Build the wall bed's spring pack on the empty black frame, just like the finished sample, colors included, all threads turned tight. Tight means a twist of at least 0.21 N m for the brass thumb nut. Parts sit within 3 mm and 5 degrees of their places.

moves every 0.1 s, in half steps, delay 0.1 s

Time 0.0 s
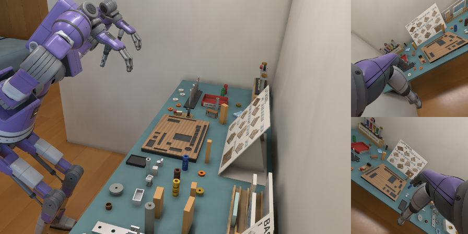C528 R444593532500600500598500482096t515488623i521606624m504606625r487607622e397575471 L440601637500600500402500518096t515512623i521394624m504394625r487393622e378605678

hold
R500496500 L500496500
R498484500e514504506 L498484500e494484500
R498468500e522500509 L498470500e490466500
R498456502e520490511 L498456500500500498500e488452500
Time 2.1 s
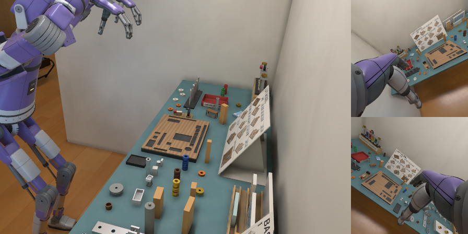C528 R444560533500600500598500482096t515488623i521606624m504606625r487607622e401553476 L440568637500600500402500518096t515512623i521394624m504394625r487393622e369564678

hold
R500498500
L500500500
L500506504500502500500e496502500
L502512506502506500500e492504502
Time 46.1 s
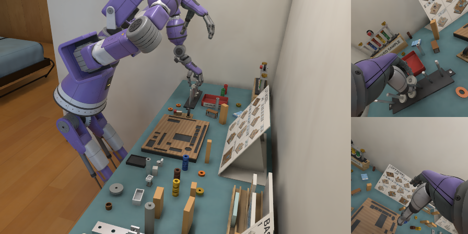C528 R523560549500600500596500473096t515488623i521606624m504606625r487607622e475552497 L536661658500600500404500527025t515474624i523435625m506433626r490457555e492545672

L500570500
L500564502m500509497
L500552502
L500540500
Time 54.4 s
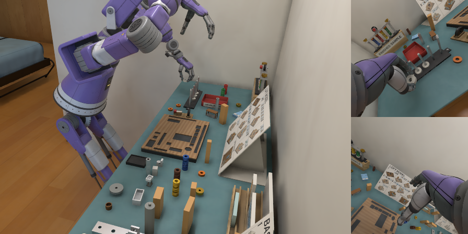C528 R523560549500600500596500473096t515488623i521606624m504606625r487607622e475553497 L525656675500600501409500541024t515471624i524434625m507432625r490457556e458552697

L545462397498522500500t502473490m499514495
L537476415500518498500t502475491i498511497m499513495
L526490437500512498500
L515504462498508500500t502476492
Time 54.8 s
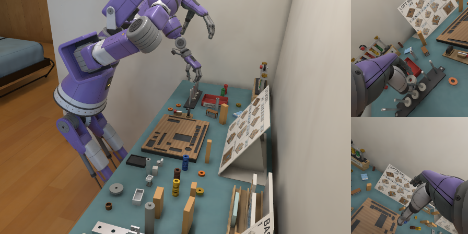C528 R523560548500600500596500473096t515488623i521606624m504606625r487607622e475553497 L534649655500600501415499553024t515471624i524433625m505432625r490457556e471545688

L507510482
Lt502477492i498511497m501512496
hold
hold
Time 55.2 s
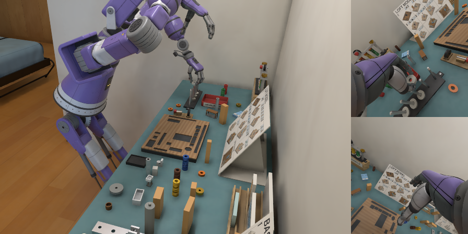C528 R523560549500600500596500473096t515488623i521606624m504606625r487607622e475553497 L535651651500600500417500555024t516472624i524433625m506432625r490457556e473546688

hold
hold
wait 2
L498504496
L494508490
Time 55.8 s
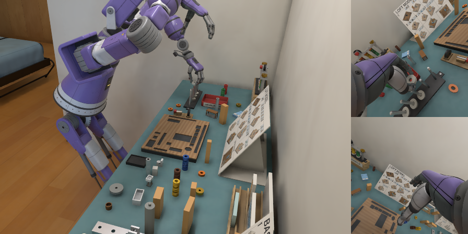C528 R523560549500600500596500473096t515488623i521606624m504606625r487607622e475553497 L535651651500600500417500555024t516471624i524433625m506432625r490457556e474546688

L488514484
L485518480
L490520484
L492524490
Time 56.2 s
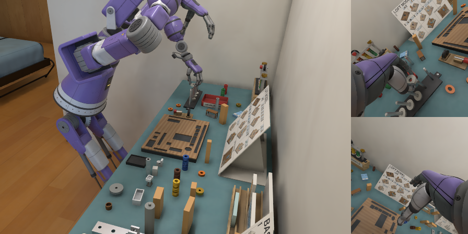C528 R523560548500600500596500473096t515488623i521606624m504606625r487607622e475553497 L533654648500600500417500555024t516471624i524433625m506432625r490457556e478546685

L496530496
L500540500e522530507
L500554502
L500562500
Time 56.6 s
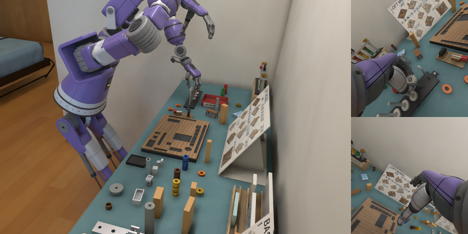C528 R523560549500600500596500473096t515488623i521606624m504606625r487607622e475552497 L532661647500600500417500555024t516471624i524433625m506432625r490457556e483551685

L500566500
L500566500
L500556500
L500540500
